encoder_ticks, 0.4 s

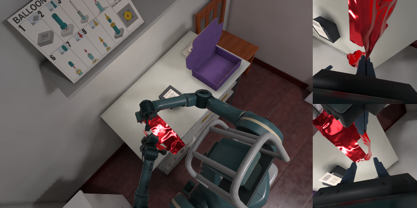R joints 73 4 -60 77 -125 99 89, 544 33 221, 25 12 -96, 45 87 23, 50. L joints 39 35 -49 122 30 -80 66, 486 94 152, 61 -27 -75, 4 95 -31, 2. Torso joints 381. Base. Camera 69 138 1247, 43 -19 -88, -70 -68 -20
2875,2096,1368,2925,628,3179,3058,50,2490,2451,1485,3434,2395,1138,2795,2,381,0,0,2048

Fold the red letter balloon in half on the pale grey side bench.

2883,2024,1329,2815,596,3152,3063,47,2489,2451,1485,3434,2395,1139,2795,0,381,0,0,2048
